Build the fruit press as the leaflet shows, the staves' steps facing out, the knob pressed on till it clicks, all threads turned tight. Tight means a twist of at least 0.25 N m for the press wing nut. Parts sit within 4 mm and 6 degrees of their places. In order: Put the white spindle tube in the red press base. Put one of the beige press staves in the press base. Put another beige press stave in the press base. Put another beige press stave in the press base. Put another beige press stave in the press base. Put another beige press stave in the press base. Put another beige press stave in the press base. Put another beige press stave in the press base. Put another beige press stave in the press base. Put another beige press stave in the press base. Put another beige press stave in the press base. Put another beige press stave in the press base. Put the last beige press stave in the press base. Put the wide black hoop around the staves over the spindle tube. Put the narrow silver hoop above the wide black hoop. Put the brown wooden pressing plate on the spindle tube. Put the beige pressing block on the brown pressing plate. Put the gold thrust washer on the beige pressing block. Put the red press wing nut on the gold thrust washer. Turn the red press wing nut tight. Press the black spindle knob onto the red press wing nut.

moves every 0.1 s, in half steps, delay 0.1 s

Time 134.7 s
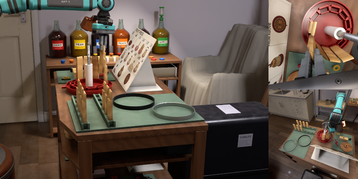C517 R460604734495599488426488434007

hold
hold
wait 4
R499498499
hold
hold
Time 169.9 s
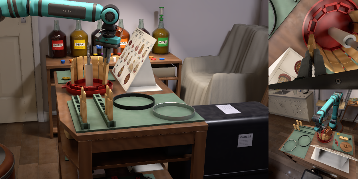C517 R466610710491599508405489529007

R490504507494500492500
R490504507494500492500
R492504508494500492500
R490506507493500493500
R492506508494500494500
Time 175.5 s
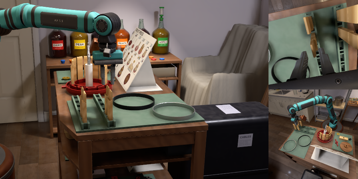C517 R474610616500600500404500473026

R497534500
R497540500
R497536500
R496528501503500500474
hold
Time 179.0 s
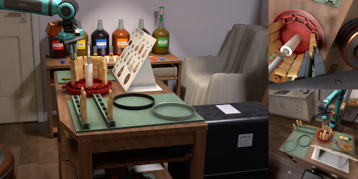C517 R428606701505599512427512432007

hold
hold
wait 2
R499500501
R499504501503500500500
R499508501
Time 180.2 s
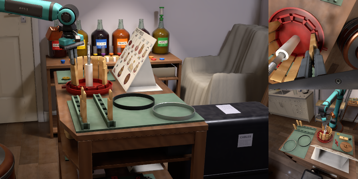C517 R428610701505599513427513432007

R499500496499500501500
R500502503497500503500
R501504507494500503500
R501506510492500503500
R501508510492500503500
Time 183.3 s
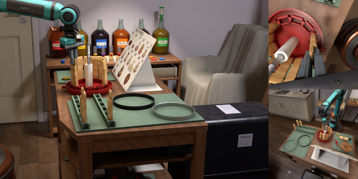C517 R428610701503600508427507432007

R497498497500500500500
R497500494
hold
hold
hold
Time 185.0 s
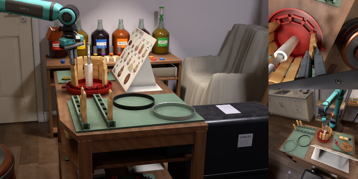C517 R428610701504599512428511432007

R499502496496502501500
R500504500494502503500
R500508503492502503500
R500510506489500503500
R501512507489500503500
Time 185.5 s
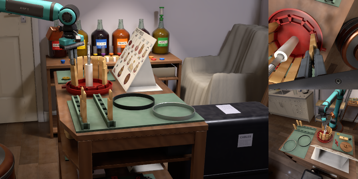C517 R428610701503599511427509432007

R501512507489500506500
R501510507489500506500
R500508506489500506500
R500506506489500503500
R499508504490500504500
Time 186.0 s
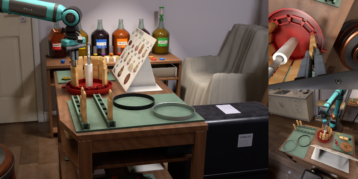C517 R429613703501600504427503432007

R499510504490500504500
R499512501
R497512500
R497508500
hold
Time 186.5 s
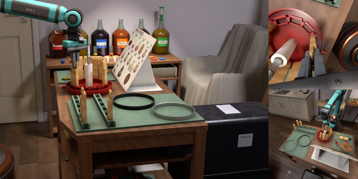C517 R429615704499600501427500432007

hold
hold
R497498500500500500500
hold
hold
hold
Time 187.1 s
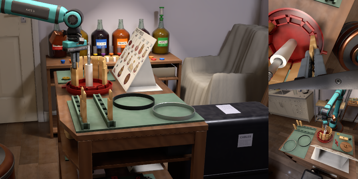C517 R429616704500600500427500432007

R497498500500500500513
hold
hold
hold
R499492501499500501500
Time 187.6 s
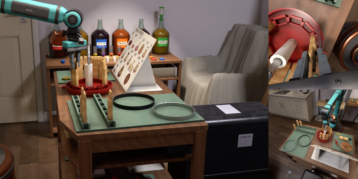C517 R429616704500600501427500432020

R497474500497502503500
R497452500
R499430499499506501500
R500422492500512500500
R506430472499528499500
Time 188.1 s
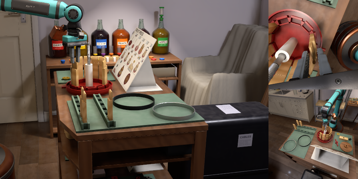C517 R429606703498600499425498434020

R511448446499546499500
R517472415499574499500
R523486390499596499506
R523494381499612499500
R523496384497618497500
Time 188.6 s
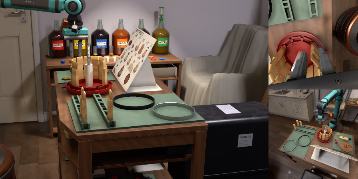C517 R433599686498600500401498483026

R521498391497622497500
R521498397497622497500
R521496400497622497500
R518498402496622499500
R520498404496622499500
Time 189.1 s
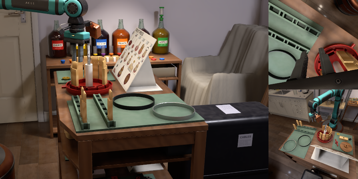C517 R438599663499600500426499568026

R518498405497622497500
R518496405497622497500
R518496405497622497500
R520496404497622497500
R521498400496622499500
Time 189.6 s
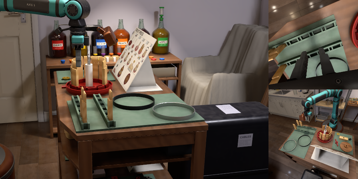C517 R443599642499600499509501600026

R521498394496622499500
R523498390496620499500
R525498384497616497500
R524502385497608497500
R520518404499590499500
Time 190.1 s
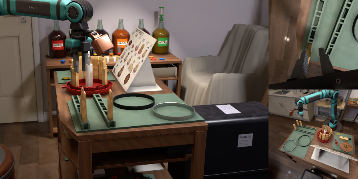C517 R448599618499600499583501556026

R513534431499568499500
R506546460499542499500
R501544484497522500500
R499530496
hold
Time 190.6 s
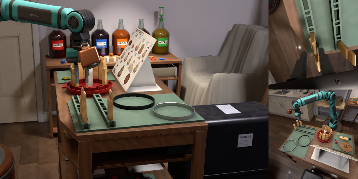C517 R450608609499600498597501526026

hold
hold
R497500500
R497510500501500499500
R499524501
R499538501503500497500
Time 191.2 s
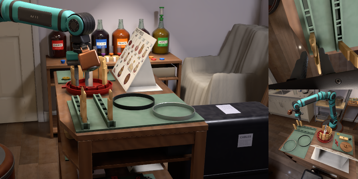C517 R450610609499600499597501526026

R499546501
R497542500
R497532500501500499474
R499518501
hold
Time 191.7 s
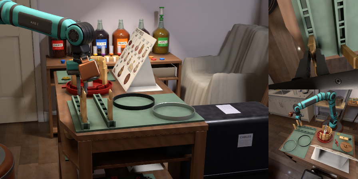C517 R450618609501600500597499526007

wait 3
R497500503
R497482503
R497458503500498500500
R497430506500494500500
R497416514500490500500
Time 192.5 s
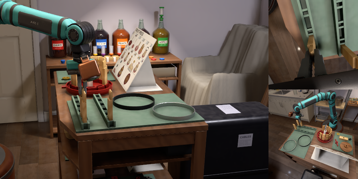C517 R450615609500600500596500527007

R501428538500480500500
R504448566501466499500
R509468602501446496500
R511480630501428496500
R511486647501412493500
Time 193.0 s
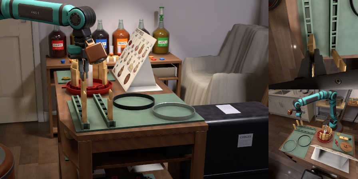C517 R452603621501600500587499549007

R511488653503402494500
R511490653506394494500
R513490654506390494500
R511490656508388494500
R510488657508388494500
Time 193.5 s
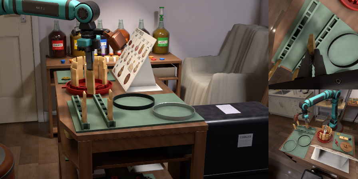C517 R455601654503600504530495595007

R509488656508390497500
R510490654508396500500
R511492650508406500500
R509496641508420500500
R506510613507438501500
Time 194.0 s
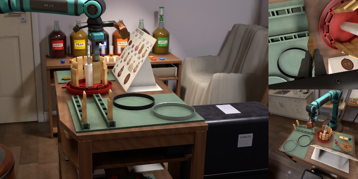C517 R458600686499599510454490588007

R503528582504456501500
R503542545503472500500
R500546520
R497532506501494499500
hold
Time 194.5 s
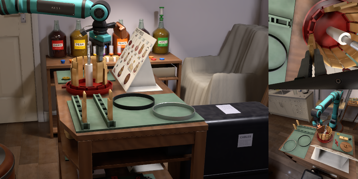C517 R459607700495599512433488573007

hold
hold
hold
R499498504
R501502507
R501504507
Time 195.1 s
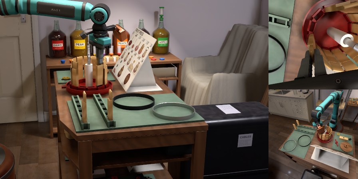C517 R459608700496599512432488572007

R500506506
R499504501
hold
R499498496
R497498494
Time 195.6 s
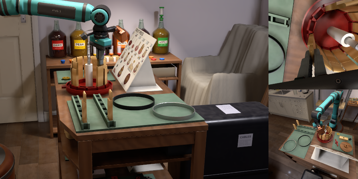C517 R459610700496599512432488572007

hold
R494502503496500499500
R494502508493500499500
R494504511492500497500
R496504510492500497500
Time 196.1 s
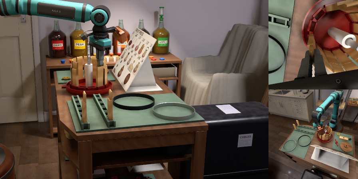C517 R459611701496600509432491573007

R496504510493500496500
R494504508492500497500
R493506510492500497500
R494506511492500497500
R496508510494500497500
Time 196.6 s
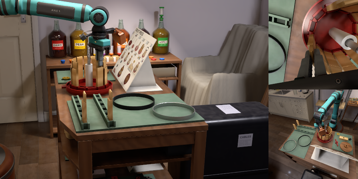C517 R458612703498600503432497573007

R494508508494500497500
R494510506
R496510504
R497508503
hold
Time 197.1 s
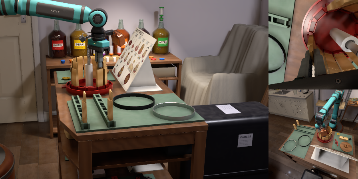C517 R458615704500600500432500573007

hold
R497498503500500500513
hold
hold
hold
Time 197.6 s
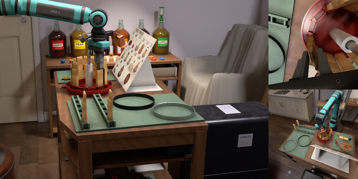C517 R458615704500600500432500573020

hold
R497482500
R497458500
R499432499499502499500
R499412496499506499500
R503412480500514500500
R507422456500524500500
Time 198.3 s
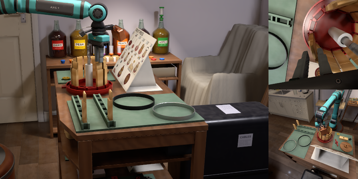C517 R458604703500600500433500575020

R514448421500540500500
R520474390500554500506
R524492366500568500500
R527500354499578499500
R528504350497588500500
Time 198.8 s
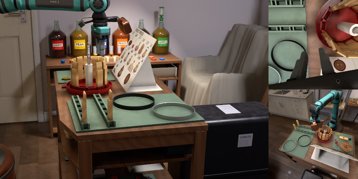C517 R462596683500600500464500593026

R528506350497592500500
R528506350497596500500
R527506349499598499500
R527504349499600499500
R527506349499600499500
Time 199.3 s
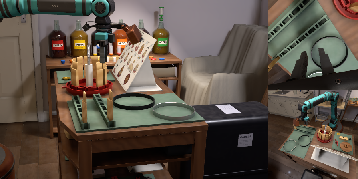C517 R469598651500600500532500595026

R528506350497596500500
R528506350497590500500
R528506350497582500500
R527506354497574500500
R523516376500560500500
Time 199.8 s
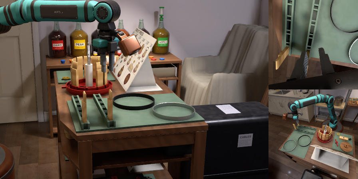C517 R475599618500600500585500553026

R517532404500546500500
R510544442500530500500
R504550473497516500500
R500538492497508500500
R497520497
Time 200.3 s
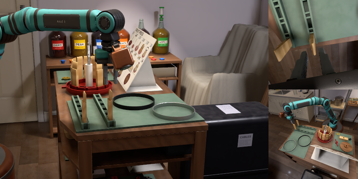C517 R478608602499600500596501527026

hold
hold
hold
R497510500
R497522500501500499500
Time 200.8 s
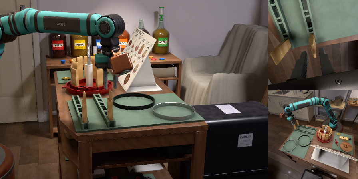C517 R478610602500600499596501526026

R497536500
R497540500
R497538500
R499528501500500500474
R497516503
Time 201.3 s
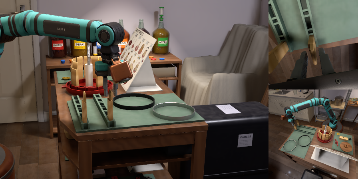C517 R478618602500600500596500526024

hold
hold
R497500500
hold
R497498500
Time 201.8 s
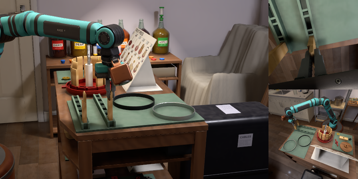C517 R478619602500600500596500526007

R497478500
R497456503
R496430504500498500500
R493418513500496500500
R484428533501490499500
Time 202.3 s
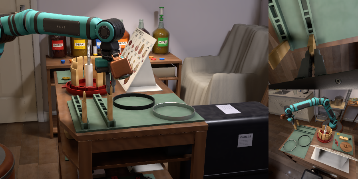C517 R478610602500600500596500527007

R473446558501486499500
R458466591503478497500
R448478615501472496500
R442486632504464496500
R439488637504458496500
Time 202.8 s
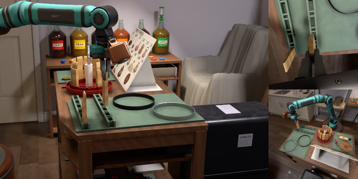C517 R470603621502600502590498543007

R438490639506454497500
R438488639506454497500
R438488639507452496500
R438488639507452496500
R438488639508452497500
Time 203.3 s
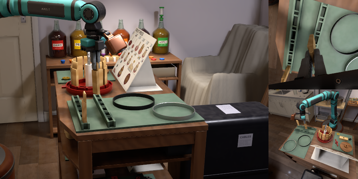C517 R458601651503600506570494571007

R438488639507452499500
R438488639507454499500
R438490639506456500500
R439490634506462500500
R444494627506466500500
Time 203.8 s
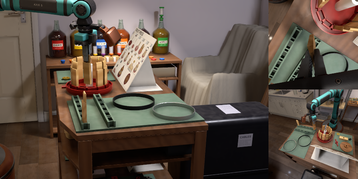C517 R445599680500599511542490590007

R453508603506474500500
R465526575504480501500
R479542541
R490546518503494500500
R497532506
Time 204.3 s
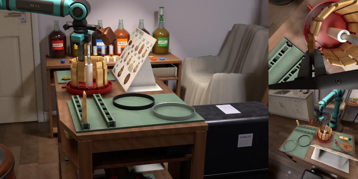C517 R438605695498599513529488595007

hold
hold
hold
R497498500
R499502501
R500508503499500501500
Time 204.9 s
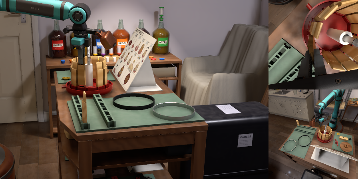C517 R438608695499599514529487595007

R499510504
R499510504
R497506503
R499504499
R500500497
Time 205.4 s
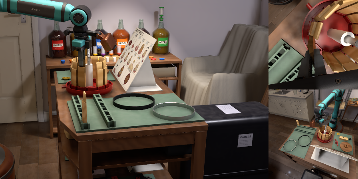C517 R439610696498599513529488595007

R500498494
R501498496499500499500
R499500501496500499500
R497502506493500499500
R497504508492500497500
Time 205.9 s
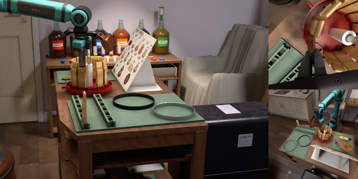C517 R439611695498599511529490595007

R496506510492500497500
R496506510492500497500
R497506511490502499500
R496504510492500500500
R496506510492500500500
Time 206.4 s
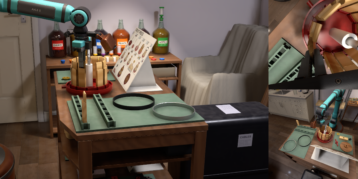C517 R439612697499600505529496596007

R496506510493500499500
R496508510493500499500
R496508507493500499500
R497510506
R497508503
